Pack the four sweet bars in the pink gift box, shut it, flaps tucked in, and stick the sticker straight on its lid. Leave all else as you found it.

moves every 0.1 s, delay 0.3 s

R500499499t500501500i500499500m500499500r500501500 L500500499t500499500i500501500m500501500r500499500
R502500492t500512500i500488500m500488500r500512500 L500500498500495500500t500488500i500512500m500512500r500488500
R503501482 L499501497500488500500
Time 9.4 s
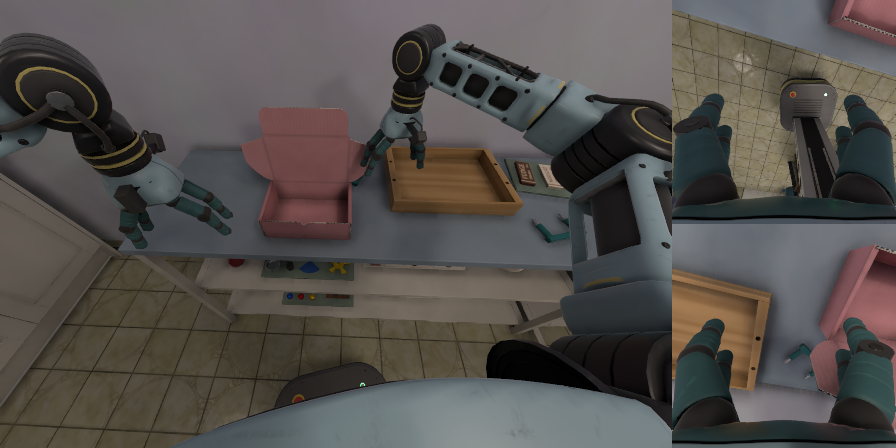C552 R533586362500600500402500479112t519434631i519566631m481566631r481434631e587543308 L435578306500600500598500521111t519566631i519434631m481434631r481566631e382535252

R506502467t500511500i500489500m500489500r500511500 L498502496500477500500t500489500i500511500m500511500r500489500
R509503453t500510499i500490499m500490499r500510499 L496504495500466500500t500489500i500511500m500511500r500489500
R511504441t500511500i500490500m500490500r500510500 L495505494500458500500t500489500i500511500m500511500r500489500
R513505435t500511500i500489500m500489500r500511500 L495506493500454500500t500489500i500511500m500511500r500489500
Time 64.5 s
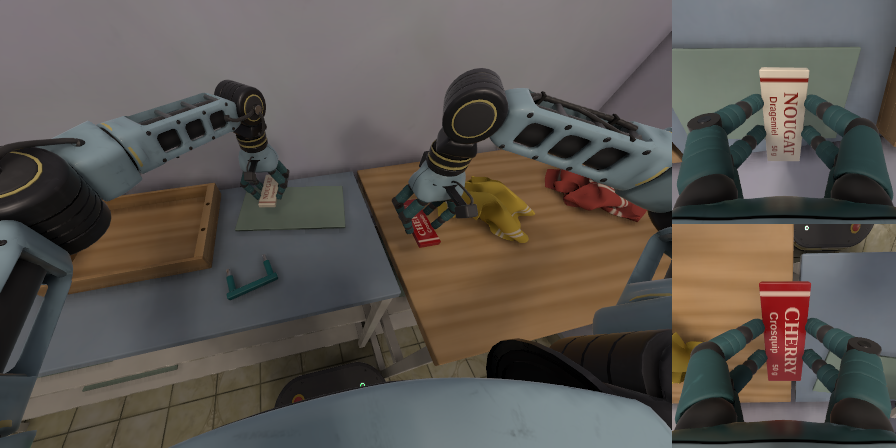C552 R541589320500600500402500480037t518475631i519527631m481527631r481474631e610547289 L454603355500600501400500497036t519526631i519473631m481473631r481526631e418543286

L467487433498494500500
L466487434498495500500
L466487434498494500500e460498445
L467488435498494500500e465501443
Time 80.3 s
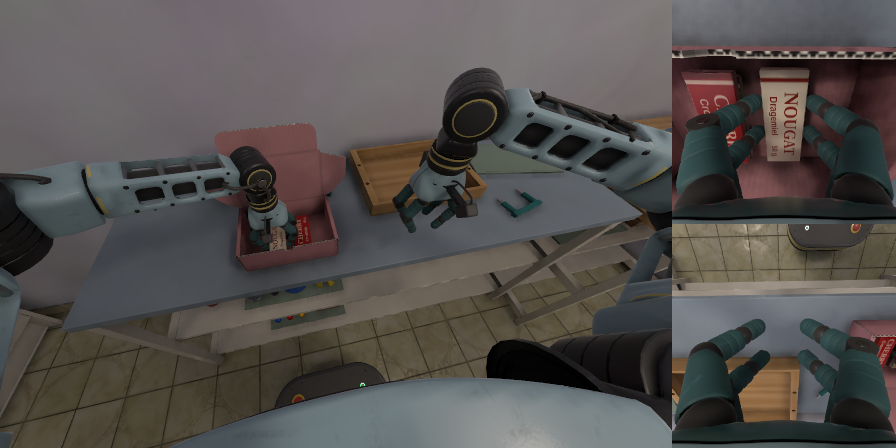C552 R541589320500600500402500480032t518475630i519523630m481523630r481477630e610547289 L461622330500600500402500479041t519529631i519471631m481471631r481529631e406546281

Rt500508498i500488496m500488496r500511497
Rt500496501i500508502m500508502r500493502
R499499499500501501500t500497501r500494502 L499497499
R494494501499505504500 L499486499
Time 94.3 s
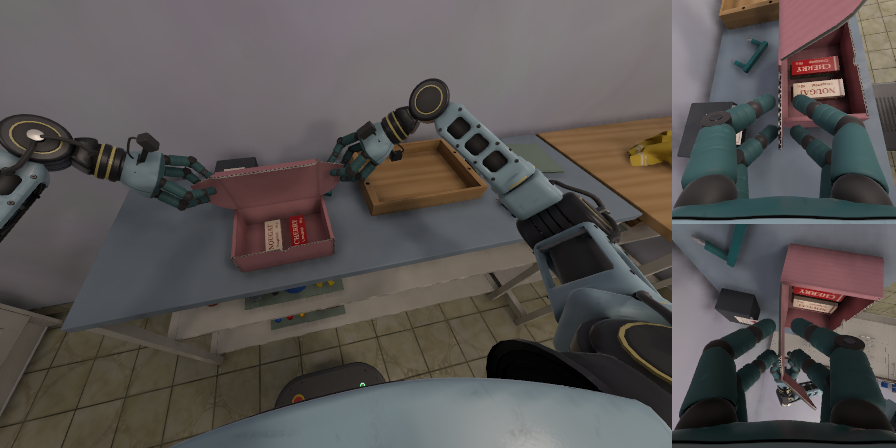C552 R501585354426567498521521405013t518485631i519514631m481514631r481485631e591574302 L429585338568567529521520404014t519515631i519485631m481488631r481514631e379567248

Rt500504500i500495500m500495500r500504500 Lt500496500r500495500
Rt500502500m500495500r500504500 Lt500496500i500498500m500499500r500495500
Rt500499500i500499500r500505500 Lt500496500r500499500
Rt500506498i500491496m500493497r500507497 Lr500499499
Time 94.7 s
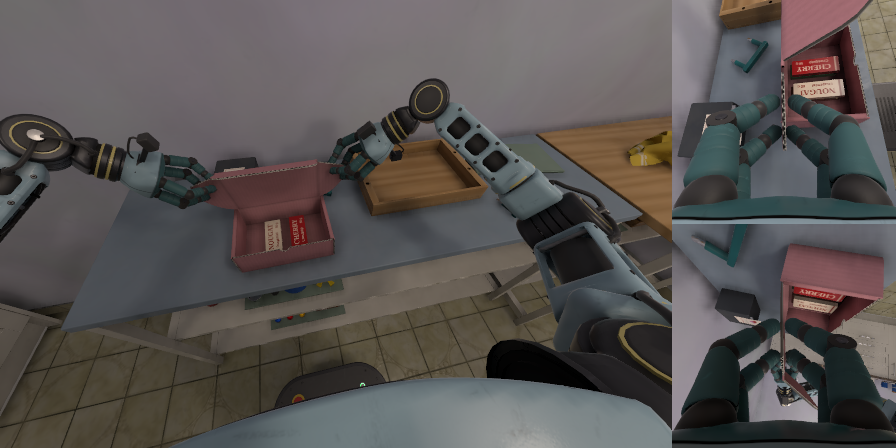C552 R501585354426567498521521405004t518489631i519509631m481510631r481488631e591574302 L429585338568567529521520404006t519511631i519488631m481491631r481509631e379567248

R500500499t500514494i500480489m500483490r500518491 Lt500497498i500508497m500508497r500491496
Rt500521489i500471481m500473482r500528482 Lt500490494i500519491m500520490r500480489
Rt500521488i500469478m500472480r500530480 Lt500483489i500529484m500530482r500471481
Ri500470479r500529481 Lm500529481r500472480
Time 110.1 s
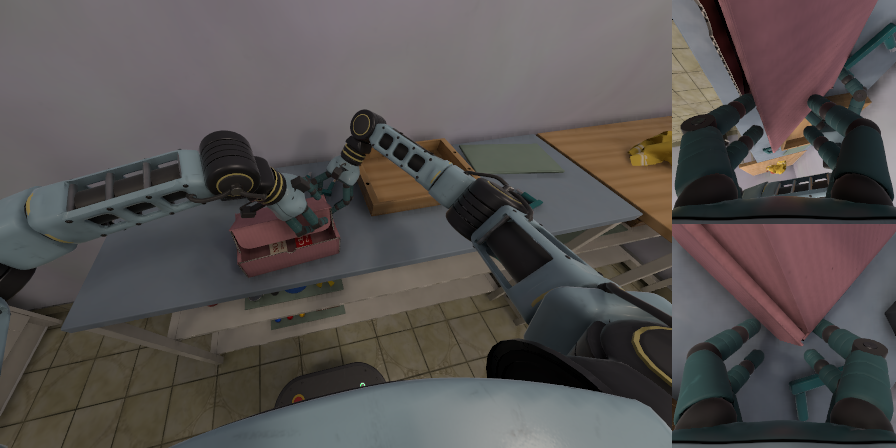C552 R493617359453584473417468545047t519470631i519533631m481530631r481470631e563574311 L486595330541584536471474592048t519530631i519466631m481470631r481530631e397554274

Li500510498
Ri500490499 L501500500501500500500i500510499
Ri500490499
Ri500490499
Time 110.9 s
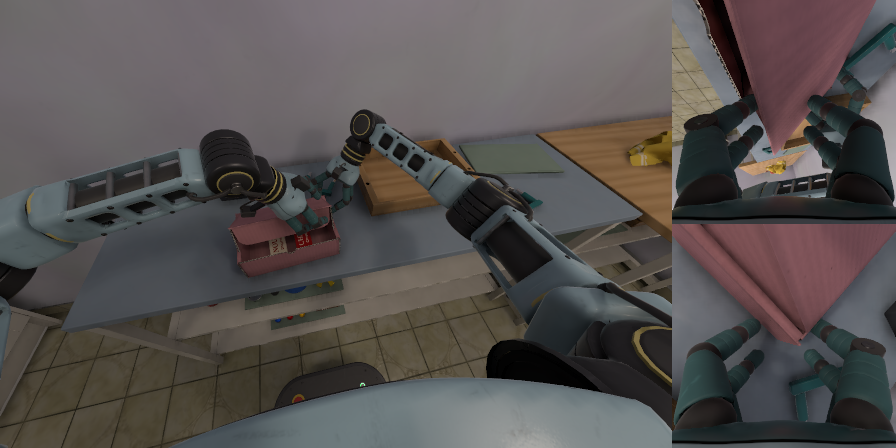C552 R492617359453584473417468545045t519470631i519531631m481530631r481470631e563574311 L486595331541584536471474592043t518530630i519471631m481470631r481530631e397554275

Ri500489499 Li500506500
L501503498502500500500
Ri500489498 L501506495505501501500
L502509493507501502500i500505499
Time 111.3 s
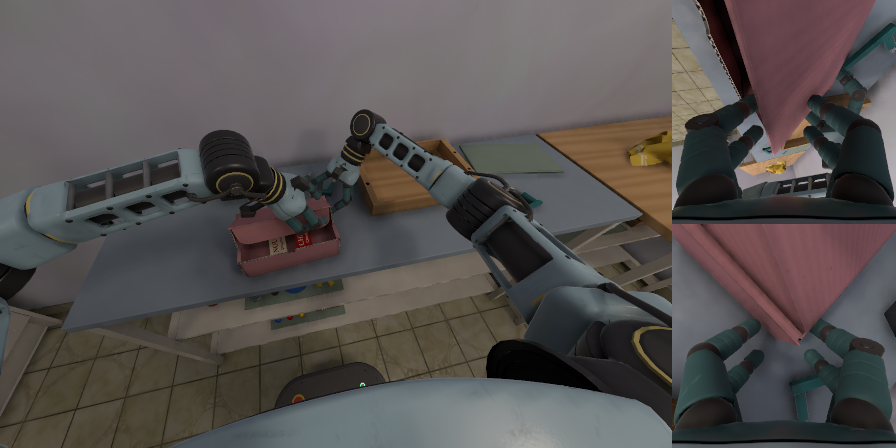C552 R492617359453584473417468545045t519470631i519531631m481530631r481470631e563574311 L486595330541584536471474592042t518530631i519472631m481470631r481530631e397554274

L502511492509501503500t501499500
L503512492508500503500
L503511491504500501500i500504499
L502510492496500499500
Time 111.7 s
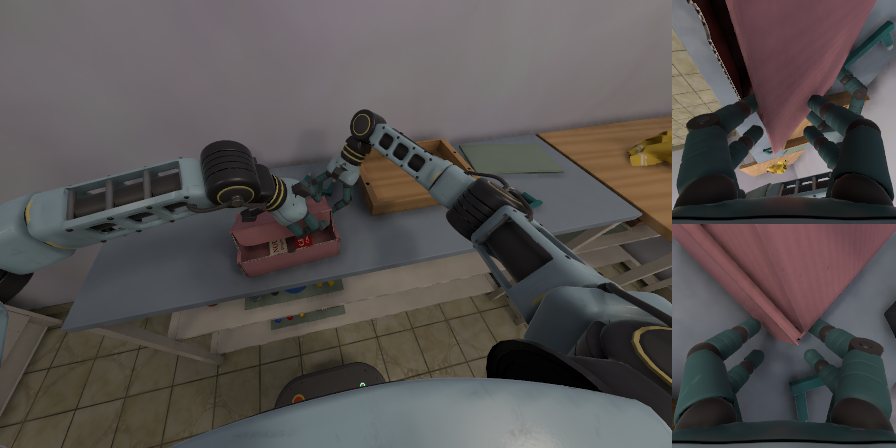C552 R492617359453584473417468545044t519470631i519530631m481530631r481470631e563574311 L487596329540582541472468591042t518530631i519472631m481470631r481530631e396555274

L502508492488500496500i500504499e502502501
Ri500492498 L502506492483500495500e502500502
L503505490483500495500t500496499i500507499m500504500r500496500
Ri500493499 L503505490482500495500t500492499i500511498m500509499r500491499
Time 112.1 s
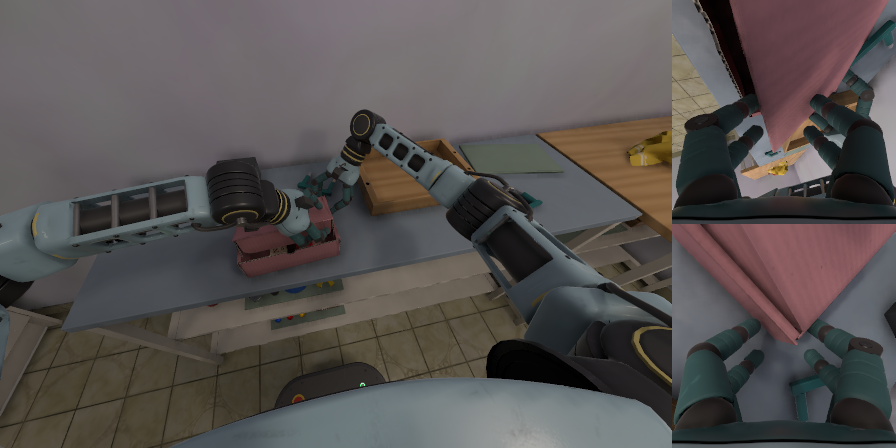C552 R492617359453584473417468545043t519470631i519529631m481530631r481470631e563574312 L487599327539582543473466590046t519533632i519470631m481470631r481530631e395557273

Ri500495499 L503506490481500494500
Ri500497500 L502506493479500493500t500489499i500512498m500507499r500493499
Ri500499500 L502507496479500493500t500489498i500512497m500506498r500494498
Ri500501500 L501508498483500495500t500491499i500511498m500506499r500494499
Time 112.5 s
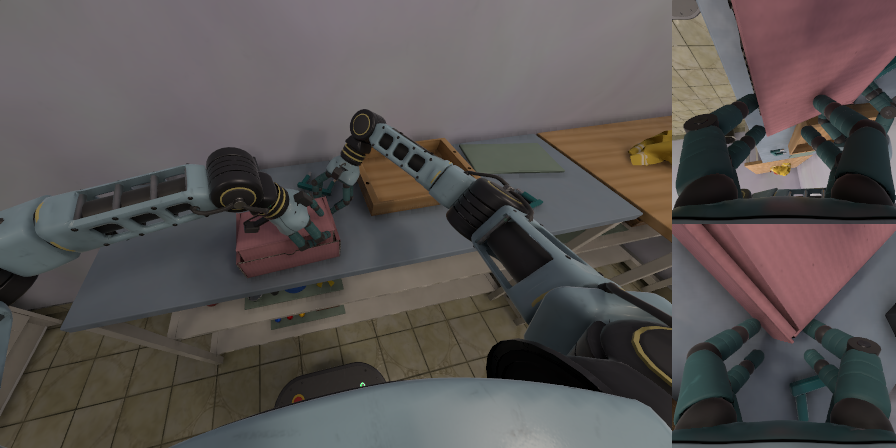C552 R492616358453584473416468545038t519470631i519525630m481530631r481470631e563574311 L488601324544586527471485595048t518535631i519470631m481474630r481525630e396556274

Ri500502500 L501510498489500497500t500496500i500501500m500501500r500500499
Ri500504501 L501509498t500506501i500489502m500490502r500511502
Ri500505501 L501506498498500499500t501509501i500487502
L500503498t501510501
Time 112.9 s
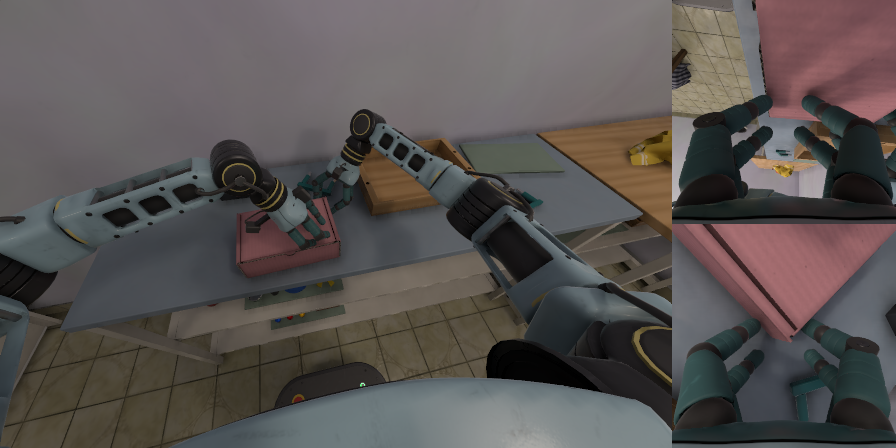C552 R493616358454584472416468545038t519470631i519524630m481530631r481470631e563574311 L489603322550587507471509595024t518523630i519482629m481481629r481518629e398559275

Lt501510502
Ri500502500 Lt501510501
Lt501510502
Lt501511502
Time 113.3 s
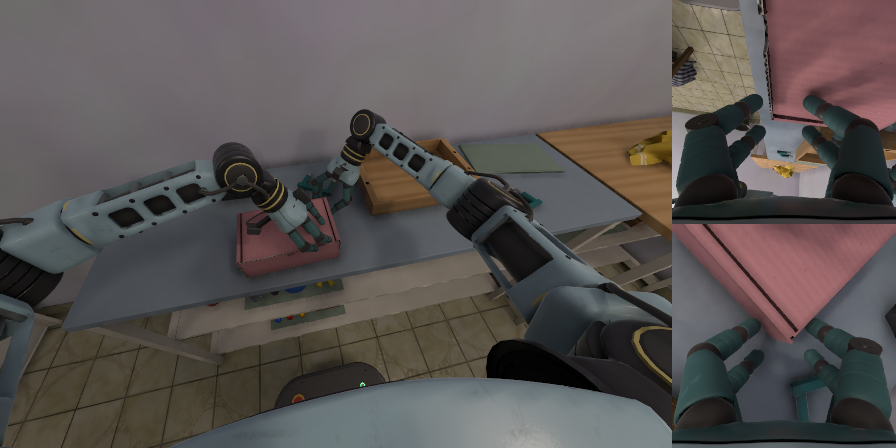C552 R493616358454584473416468544043t519470631i519529631m481530631r481470631e563574312 L489604322550586505471511595038t518526630i519471631m481471631r481529631e398561276

Lt501511502
Lt501512502
Rt500501500i500499500m500499500r500501500 Lt501508502i500501500m500501500r500499500
R500492501t500512500i500488500m500488500r500512500e499492503 L498496501t500498501i500505500m500505500r500495500
R501481503t500504499i500494499m500494499r500506499 L495484501t500496500
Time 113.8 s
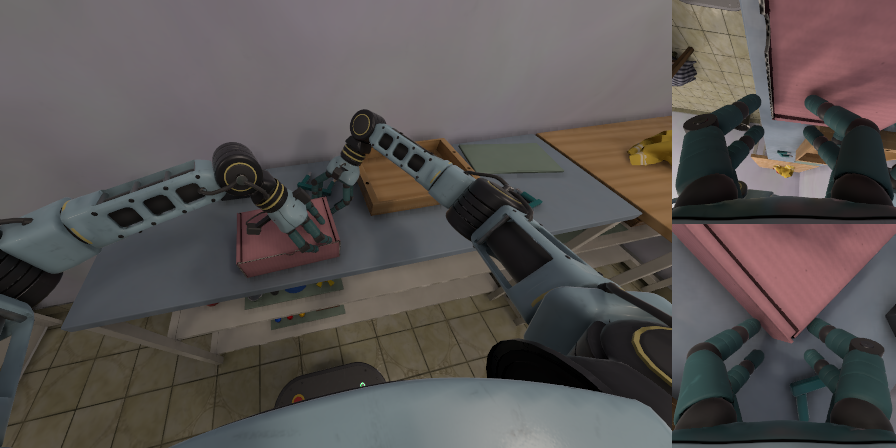C552 R492616359454584473416468544044t519470631i519530631m481530631r481470631e563574312 L489604322550586505471511595041t518528630i519470631m481471631r481529631e398561276

R502467505t500511497i500483496m500483496r500517496 L483474504505500501500m500505500r500495500
R503455505t500499500i500495500m500495500r500505500 L467470509513500504500t500498500m500502500r500498500
R507452503498507496500 L451474516521500508500t500493499i500510498m500510498r500490498
R512458499494518491500t500501500i500498500m500499500r500501500 L440482523527500511500t501500500i500501500m500501500r500499500
R518469494490528486500t500512497i500485495m500485495r500515495 L434489528529500513500t500493499i500510498m500510498r500490498
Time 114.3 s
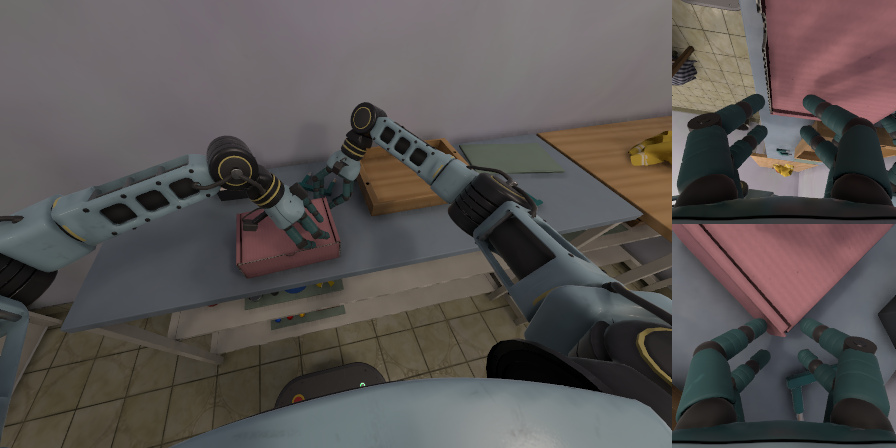C553 R493612359454584472416469545029t519477630i519522630m481522630r481478630e563571312 L487601322550586506471510595034t518525631i519474631m481475631r481525631e397559274

R522479490489535483500t500504501i500500501m500500501r500500501 L432492529530499515500t500502501i500498501m500497501r500503501
R523486488489539482500t500500501i500502501 L431492529530499517500
R524490487489541483500t500497502i500508503e524493496 L431492529530498518500
R524491487490542484500 L433493529529498519500
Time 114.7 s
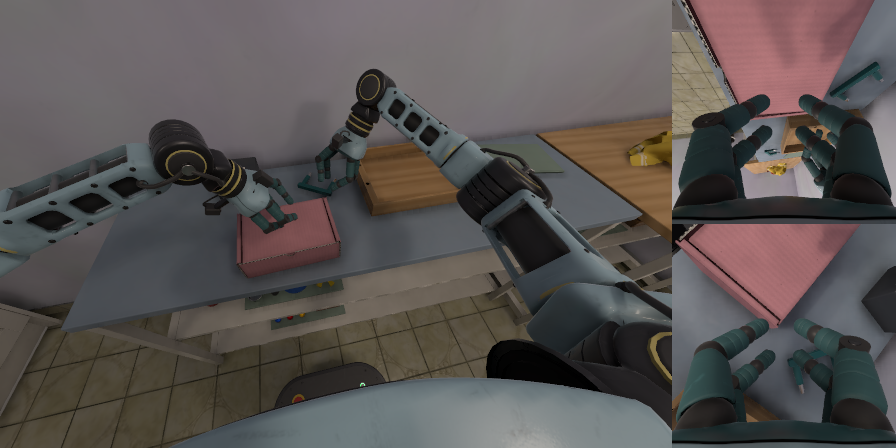C552 R497597360457587475423478560019t519480630i519515630m481515629r481485629e566565314 L468594330541586531471480594026t519522631i519479630m481480630r481520630e387555264

R524491487491543484500 L436494528527498519500
R524491487492543485500 L445495524523498517500
R524490487493544486500 L457496518517498514500
R524490487494544487500 L473497511511498509500
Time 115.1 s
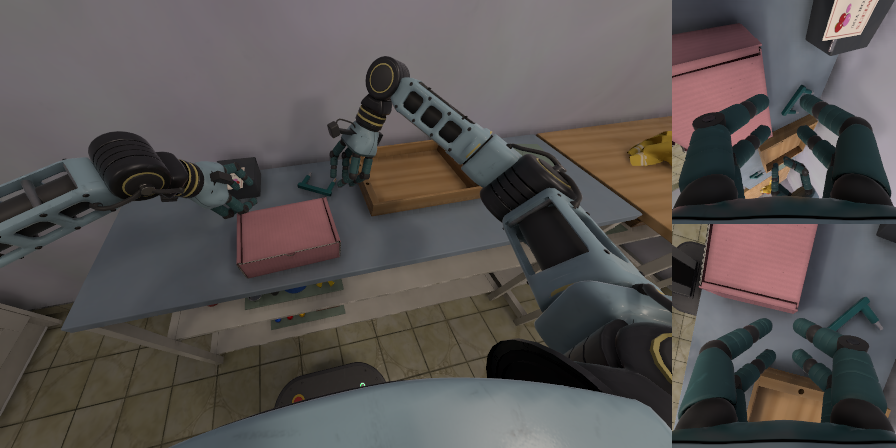C552 R505593356465592483458501591020t519481631i519517631m481517631r481483631e575563312 L444591342524576560478444580029t519523632i519478631m481477631r481523631e379554252

R524490487495545488500 L487498505506498505500
R524491487496545488500 L495499502
R524491487498545489500e517490493
R524491487499545490500 Le500498501
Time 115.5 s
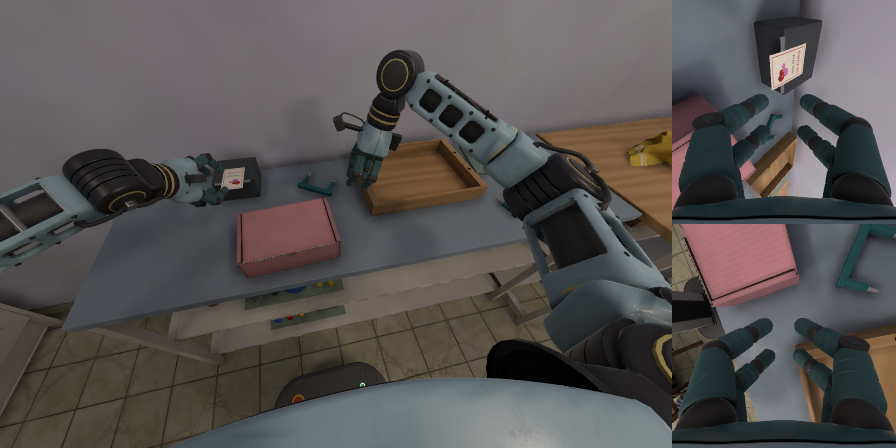C552 R513590352475596491510511599020t519482631i519518631m481518631r481482631e583561310 L427589349511564576488425565029t519523632i519477631m481477631r481523631e376555245

R524491487500546491500
R523491487501544493500e517489491
R522492488502542494500e516488491
R518493490502535495500e512490493
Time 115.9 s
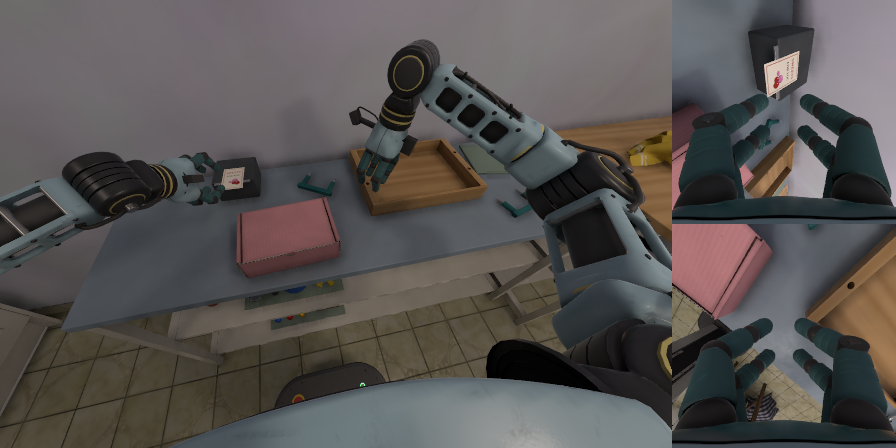C552 R522587348485599500561509579020t519482631i519518631m481518631r481482631e589558307 L426589350509563577488423563029t519523632i519477631m481477631r481523631e376556245

R514494492502527496500
R509496495501517498500
L500500499
hold
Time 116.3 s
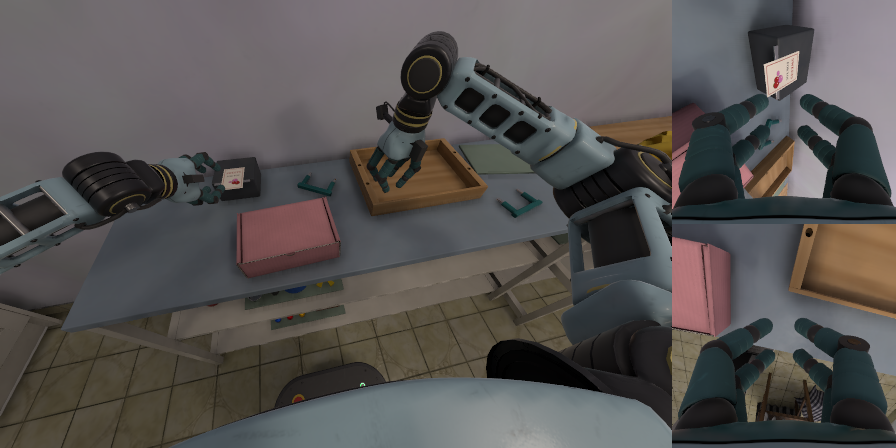C552 R529584345495600507592502540020t519482631i519518631m481518631r481482631e595554304 L426589350508563578488423563029t519523632i519477631m481477631r481523631e376555245

hold
L501501499
L500510500
L500521502
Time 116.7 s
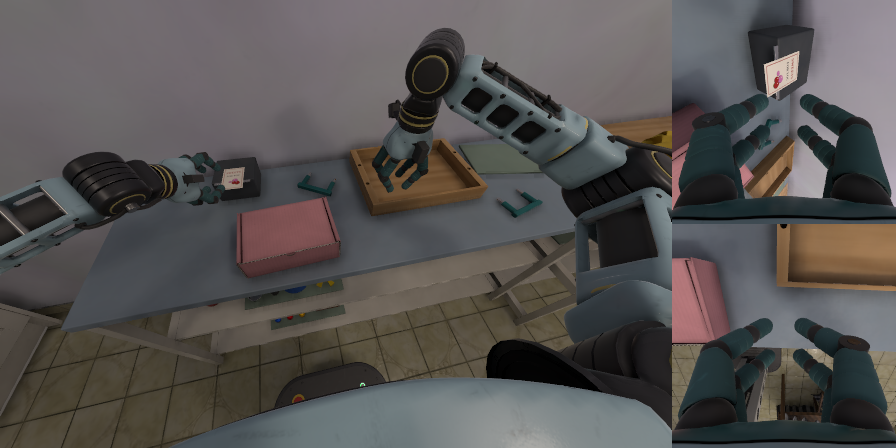C552 R532583344497600508597500525020t519482631i519518631m481518631r481482631e596554303 L426589350508563578488423563029t519523632i519477631m481477631r481523631e376555245

L500534504
L500541506e504510508
L500540509500501500500e505510510
L500534512
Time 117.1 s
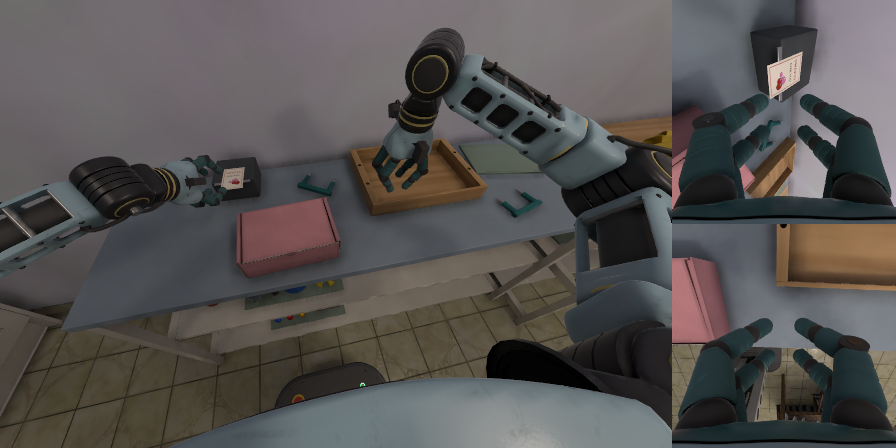C552 R532583344498600508597500525020t519482631i519518631m481518631r481482631e596554303 L426591350508563578489423563029t519523632i519477631m481477631r481523631e376556245

L500522515
L501512518
L502504518
L501501518
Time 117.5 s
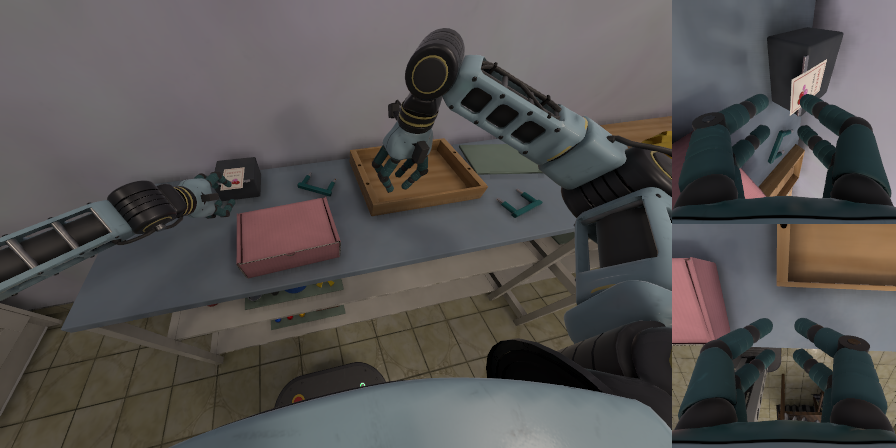C552 R532583344498600508597500526020t519482631i519518631m481518631r481482631e596554303 L425606354509563577489424564029t519523632i519477631m481477631r481523631e378560248

L501500517
L501499516
L501499511
hold
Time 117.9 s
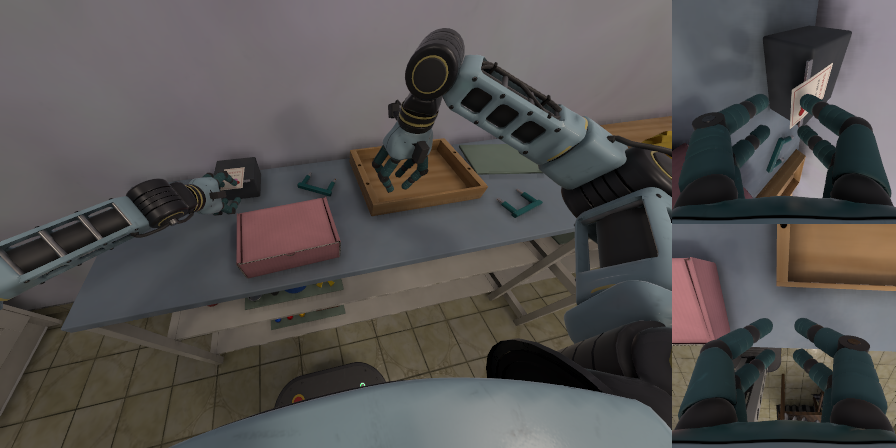C552 R532583344498600508597500526020t519482631i519518631m481518631r481482631e596554303 L426609359509563577489424564029t519523632i519477631m481477631r481523631e381562253

hold
hold
hold
Lt500494500i500505500m500505500r500495500
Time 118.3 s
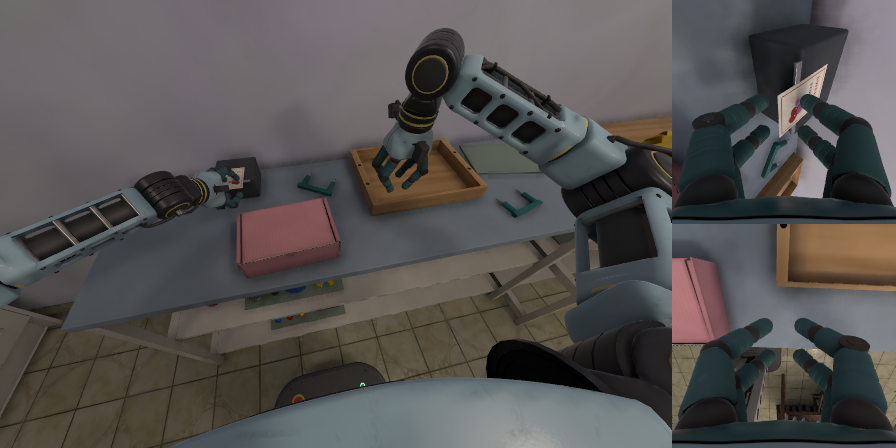C552 R532583344498600508597500526020t519482631i519518631m481518631r481482631e596554303 L426609364509563577489424564029t519523632i519477631m481477631r481523631e382562257

hold
Lt500494500i500505500m500505500r500495500
Lt500494500i500505500m500505500r500495500
Lt500494500i500505500m500505500r500495500
Lt500494499i500505500m500505500r500495500
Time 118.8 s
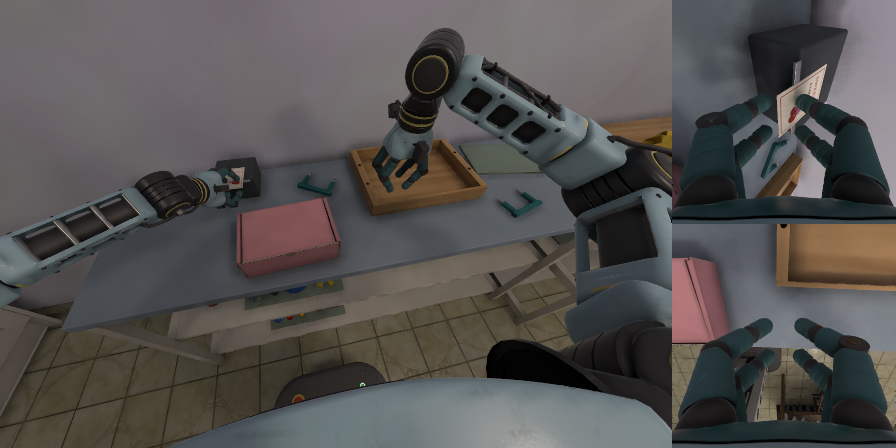C552 R532583344497600508597500526020t519482631i519518631m481518631r481482631e596554303 L426609365509563577489424563021t519518632i519481631m481480631r481519631e382562257

Lt500494499i500505500m500505500r500495500
Lt500499500i500505500m500505500r500495500
Li500505500m500505500r500495500
Li500505500m500505500r500495500
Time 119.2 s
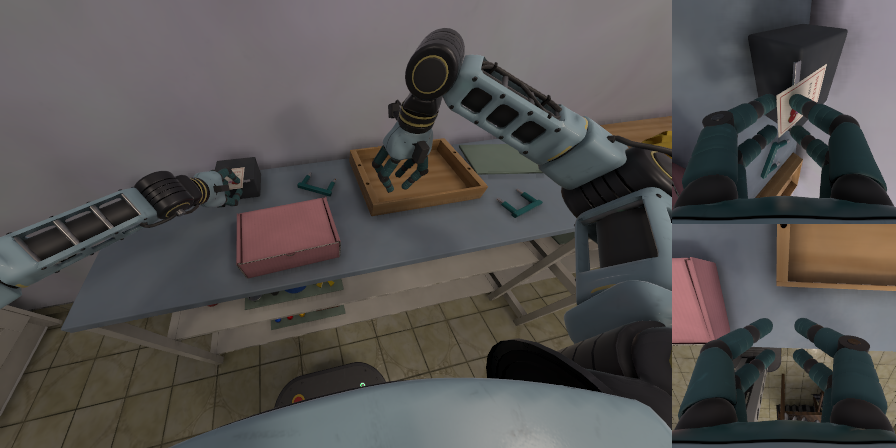C552 R532583344497600508597500526020t519482631i519518631m481518631r481482631e596554303 L426609365509563577489423563011t519513632i519485631m481485631r481515631e382562257

Li500505500m500505500r500495500
Li500505500m500506500r500494500
R500500499 Lt500494498i500507497m500508497r500493497
Lt500483492i500520488m500523487r500479488
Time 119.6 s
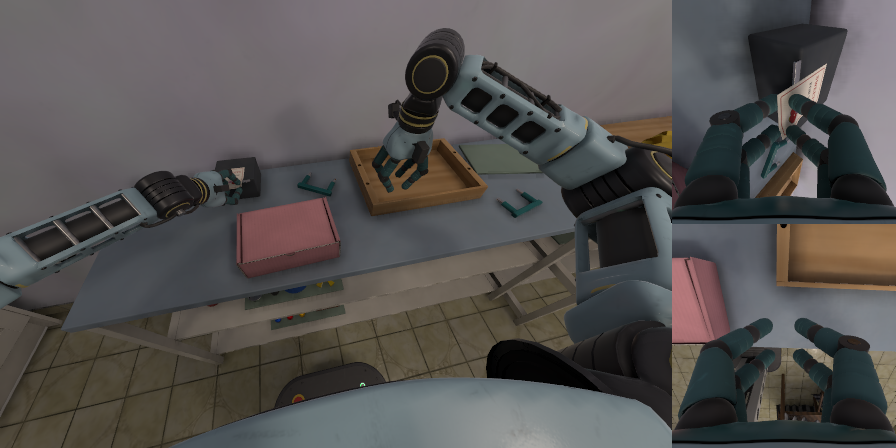C552 R532583344497600508597500526020t519482631i519518631m481518631r481482631e596554303 L426609365509563577489423563005t519512632i519491631m481489631r481510631e382562257

Lt500474485i500531477m500535475r500467476
Lt500472483i500533474m500537471r500465472
L500499498t500474484
L500495496i500531475
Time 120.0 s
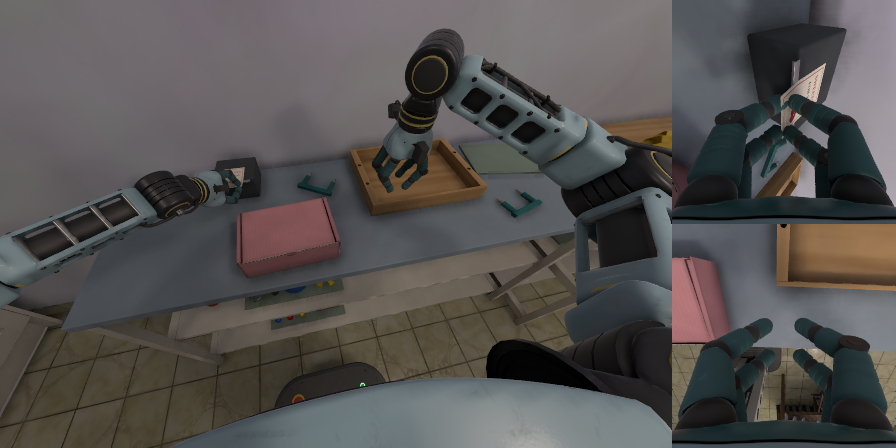C552 R532584344497600508597500526020t519482631i519518631m481518631r481482631e596554303 L426608365509562578489423563000t519510631i519497629m481493631r481506631e382562257

L500490495
L501486494m500534473
L501481492
L501478493
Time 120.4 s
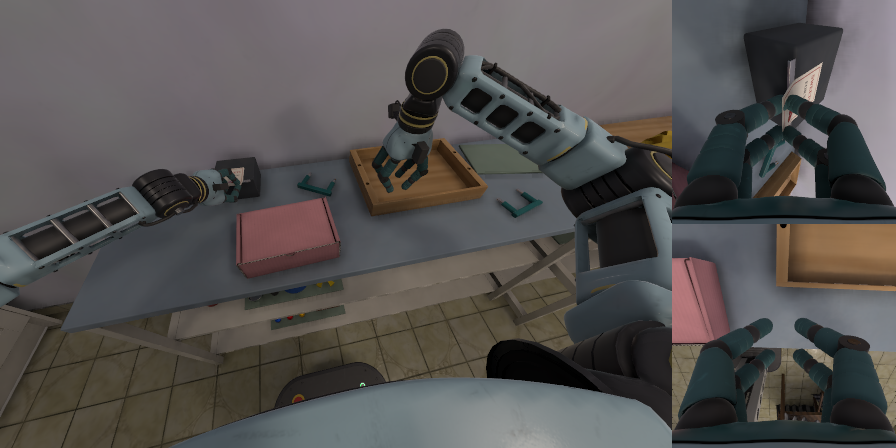C552 R532584344497600508597500526020t519482631i519518631m481518631r481482631e596554303 L426608365509562578489423563000t519508630i519497629m481494630r481505630e382562256

L502473492
L503468490
L509466486e496486495
L520467482501500500500i500530477e500487501
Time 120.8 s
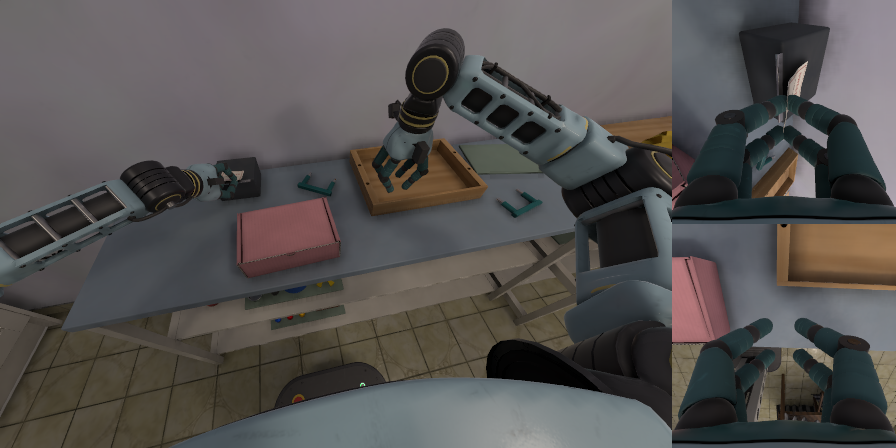C552 R532583344497600508597500526020t519482631i519518631m481518631r481482631e596554303 L426601363509563577489423563000t519508630i519498629m481495630r481505630e381560255

L535474480502499500500e504491508
L549485479502499501500
L558493479502499501500
L562497479
